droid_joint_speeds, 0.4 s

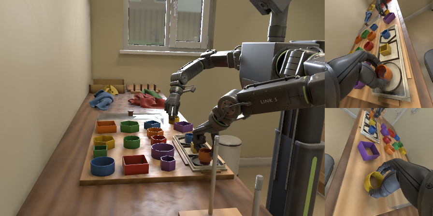R joints 77 83 -100 125 90 -38 -25, 386 -245 49, 0 0 -100, 49 87 0, 48, tips 12 8 105, 20 68 106, 5 68 106, -8 34 56, -18 33 50. L joints 102 81 -124 130 88 -35 -16, 378 224 64, -1 -2 -100, -50 87 -1, 37, tips 13 -14 104, 20 -64 105, 6 -64 105, -8 -35 48, -18 -35 43. Torso joints 729. Base. Camera 653 1009 388, -16 -96 -22, -99 15 4

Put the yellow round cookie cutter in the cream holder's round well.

[0.00, 0.00, 0.00, 0.01, 0.00, -0.01, 0.00, 0.61, 0.001, 0.034, -0.003, 0.001, -0.023, 0.000, 0.000, -0.021, -0.004, 0.000, 0.000, -0.008, 0.001, 0.000, -0.006, -0.05, -0.02, -0.02, -0.03, -0.04, 0.06, 0.00, 0.55, -0.002, 0.029, 0.004, 0.002, -0.020, 0.002, 0.000, -0.015, 0.003, 0.000, 0.002, 0.000, 0.000, 0.000, 0.000, 0.000, 0.000, 0.000, 0.000]
